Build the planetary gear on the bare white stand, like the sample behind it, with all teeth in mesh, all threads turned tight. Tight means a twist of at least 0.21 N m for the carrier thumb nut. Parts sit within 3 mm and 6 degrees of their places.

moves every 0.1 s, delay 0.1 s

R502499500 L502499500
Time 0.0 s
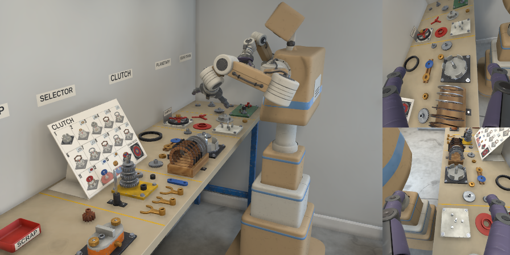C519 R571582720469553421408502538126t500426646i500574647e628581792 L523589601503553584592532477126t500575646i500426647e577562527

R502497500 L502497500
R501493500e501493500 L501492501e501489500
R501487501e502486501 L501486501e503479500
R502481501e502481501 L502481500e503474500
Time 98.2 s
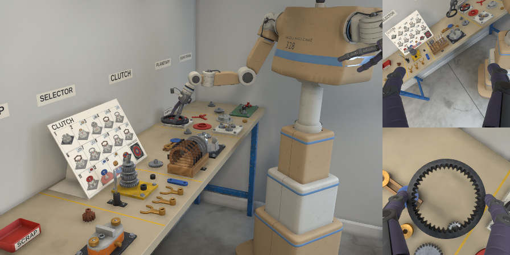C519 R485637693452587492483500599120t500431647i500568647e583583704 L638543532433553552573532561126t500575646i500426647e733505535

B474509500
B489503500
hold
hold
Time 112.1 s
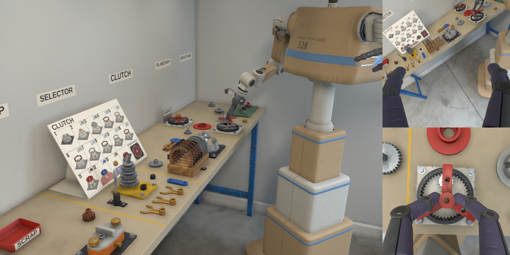C519 R556642715461591517540500592019t500483645i500519646e627577751 L647543534433553552573532561126t500575646i500426647e740505537

hold
hold
R499500502
hold
R499499501
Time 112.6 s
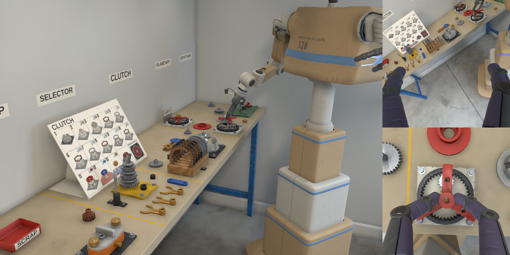C519 R556643716461591517540500592019t500483645i500519646e628577750 L647543534433553552573532561126t500575646i500426647e740505537

hold
hold
hold
R499501501
R499503501500501500500
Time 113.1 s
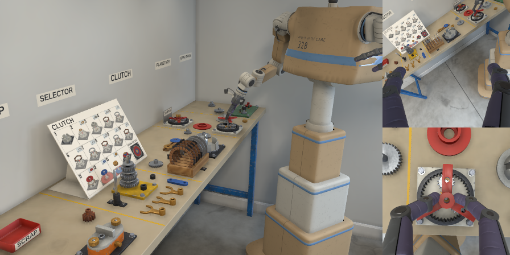C519 R555643716461591517540500592019t500483645i500519646e628577750 L647543534433553552573532561126t500575646i500426647e740505537

R499504501e500503496
R499504501e501504494
R499504501
R499505501
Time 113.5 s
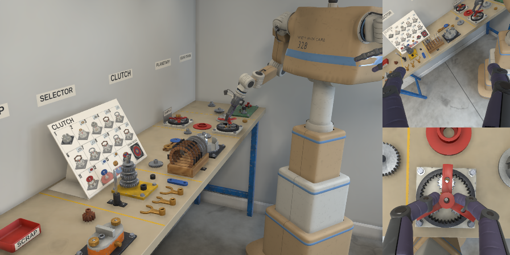C519 R555645716461591517541500591019t500483645i500519646e628579748 L647543534433553552573532561126t500575646i500426647e740505537

R500505501
R500505501
R500505501
R500505501
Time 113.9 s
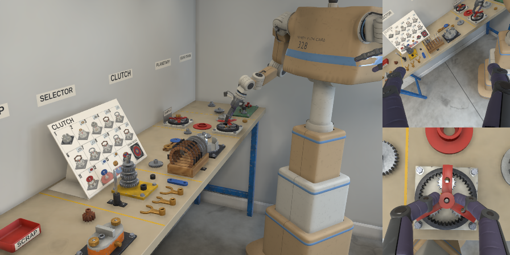C519 R555647716461591517541500591019t500483645i500519646e628579747 L647543534433553552573532561126t500575646i500426647e740505537

R500505501
R500506501
R500506501
R500505501
